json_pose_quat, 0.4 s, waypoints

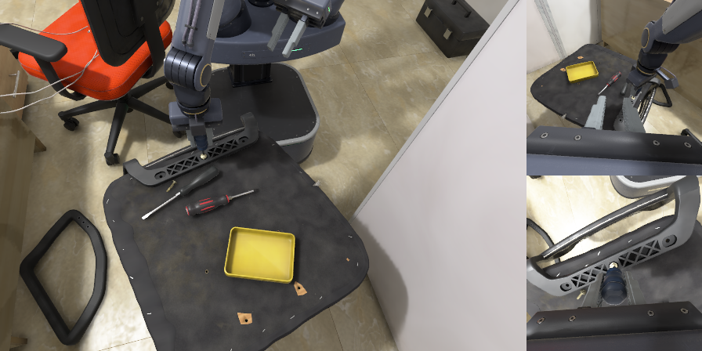R 448 -272 629, 0 0 -100, 8 100 0, 30. L 400 -77 836, 56 -59 -57, -73 -69 0, 26. Camera 943 -277 1275, -48 17 -86, 25 97 6
{"right": {"position": [0.448, -0.272, 0.629], "rotation": [0.002, -0.038, -0.999, -0.001], "gripper": 0.030}, "left": {"position": [0.400, -0.077, 0.836], "rotation": [0.183, 0.815, -0.350, 0.423], "gripper": 0.026}}

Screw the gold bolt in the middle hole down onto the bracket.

{"right": {"position": [0.448, -0.273, 0.632], "rotation": [0.001, 0.355, -0.935, 0.000], "gripper": 0.000}, "left": {"position": [0.399, -0.077, 0.836], "rotation": [0.182, 0.813, -0.353, 0.425]}}
